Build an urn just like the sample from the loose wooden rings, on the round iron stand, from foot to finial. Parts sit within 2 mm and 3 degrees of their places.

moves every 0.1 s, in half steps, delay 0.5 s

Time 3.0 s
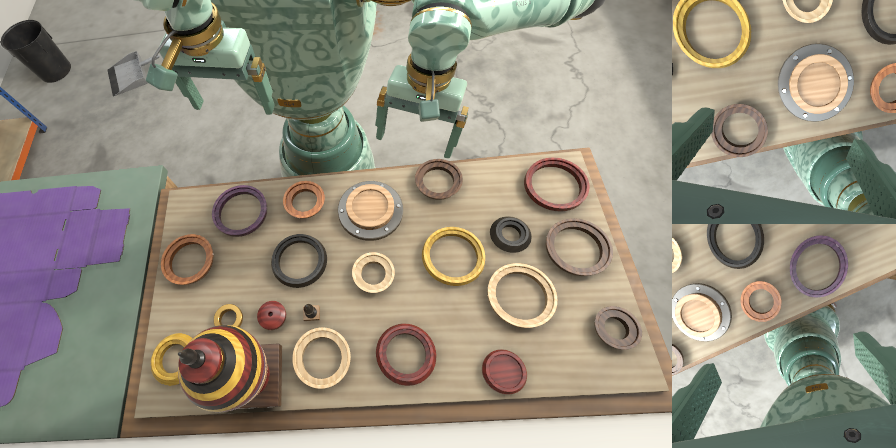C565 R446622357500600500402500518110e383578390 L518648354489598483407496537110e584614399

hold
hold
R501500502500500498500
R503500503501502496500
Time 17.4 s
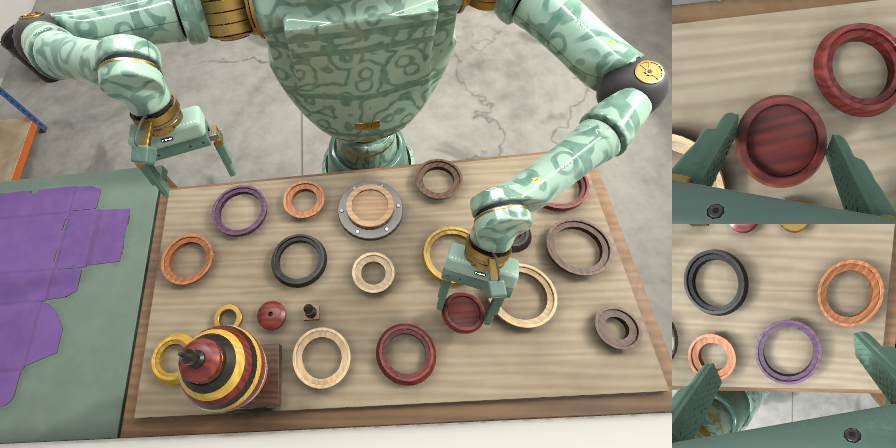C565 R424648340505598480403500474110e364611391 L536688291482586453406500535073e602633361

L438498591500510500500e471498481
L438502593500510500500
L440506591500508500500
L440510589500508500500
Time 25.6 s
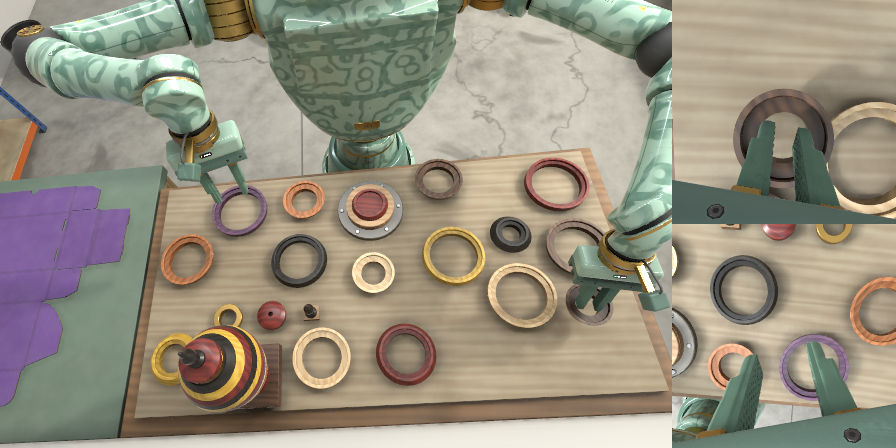C565 R440653334506598481406499467029e371608378 L589689292495595469402501518017e618628375

R569546477498482498500 L403490562502512500500
R567546477498482498500 L401492561502512500500
R567546477500482498500 L403494560502514502500
R567548475500482500500 L403498560500514502500e462488462
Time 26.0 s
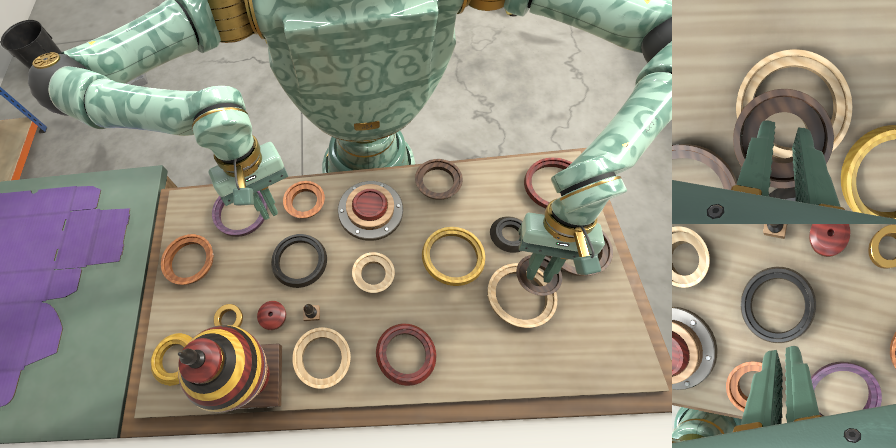C565 R455663329508598482411499455005e381610365 L569684305493595470404501526017e619625377

R567548475498482500500 L405500560500514500500
R567546477498484498500 L405500562502514500500
R565546477500486498500 L405502562502512502500
R563544477498486500500 L405506560500510502500
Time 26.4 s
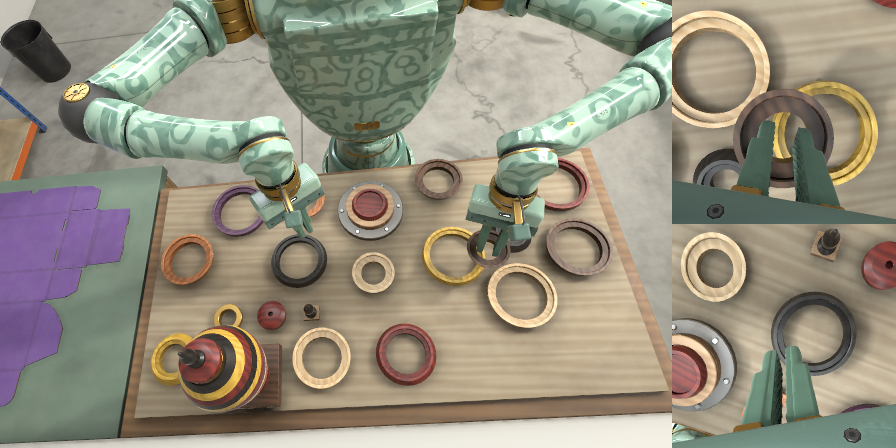C565 R469673323511598483418500443005e392616354 L548682318490595471406501535017e616623373

R559540477498488500500 L405508560500510500500
R547530482 L407510560500510500500
R535522486498496498500 L411510556500508502500
R520510493 L424510550500506502500
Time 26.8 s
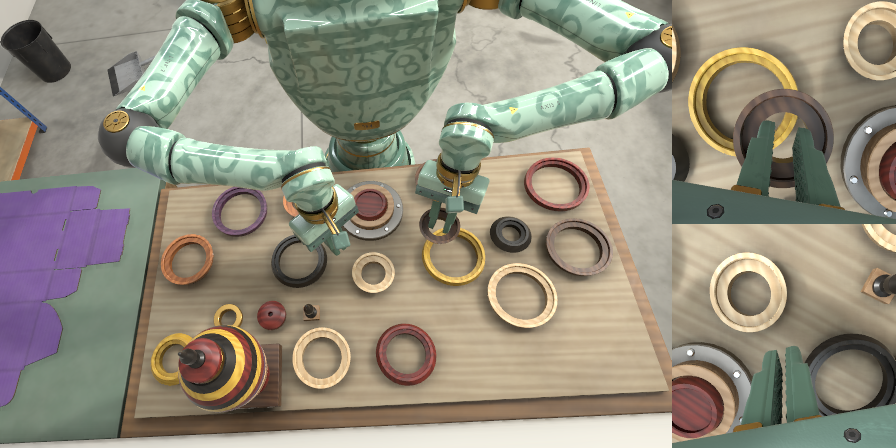C565 R484683318513598485425500434005e405623347 L528683331487595472410501544017e607621364

R506502498 L442510539500506500500
R500498500 L467506520
R500498500500500500500
hold
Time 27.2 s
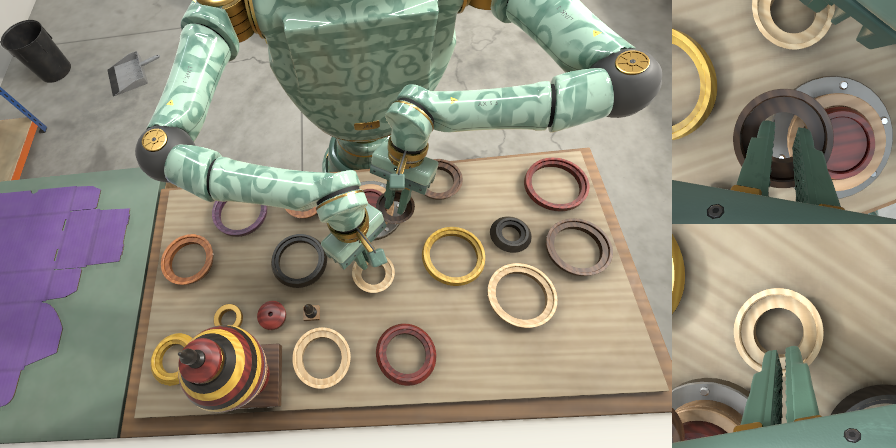C565 R495691314514598486430500429005e418629343 L508685343485595473414501550017e590620353

hold
L500498502
hold
R498500502
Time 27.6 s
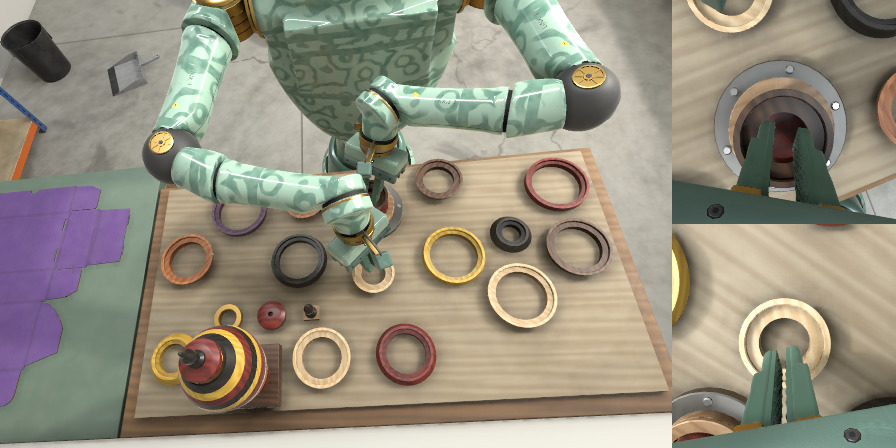C565 R497692313515598485431500428005e420631343 L497687350484595473415501553017e576621349

R498498502
hold
hold
hold
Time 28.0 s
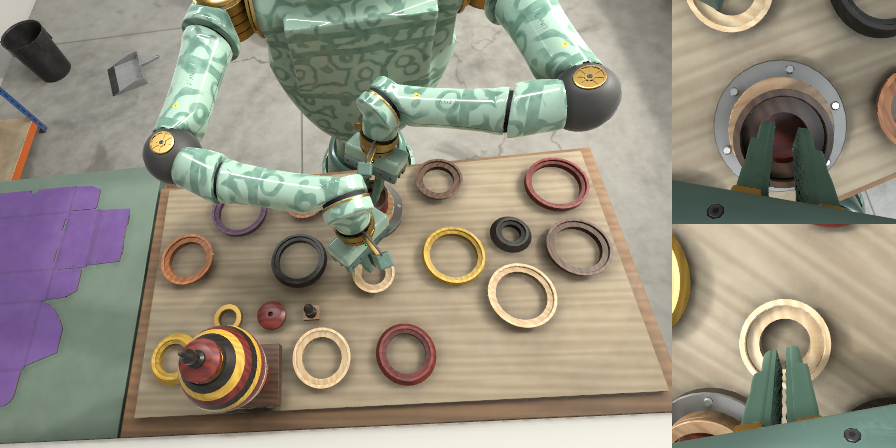C565 R497692313515598486431500428005e420631343 L498686350484595474415501553017e576621349

R502518498 L500506502
R504536496 L500514502
R506540496 L500514500
R504530496 L500510500
R502520498 L500508502
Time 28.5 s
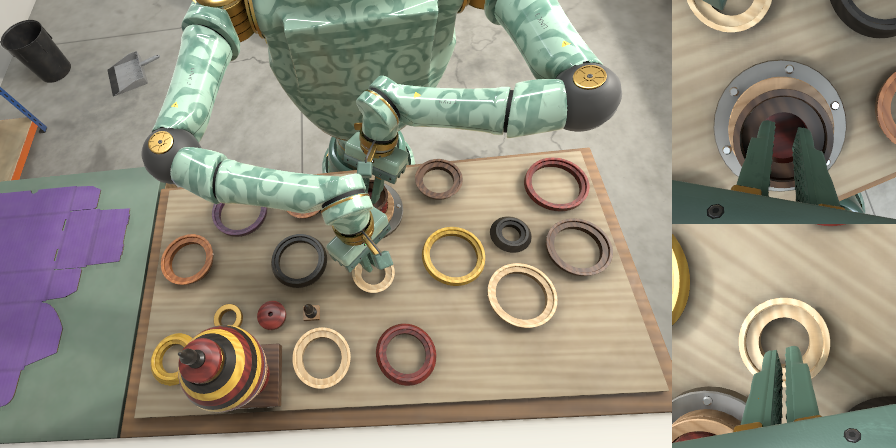C565 R496692313515598486431500428005e420631343 L498686350484595474415501553017e576621349

R502510500500500500519 L500508502
R502504500 L500506502
R500500500500502500510 L502504502
hold
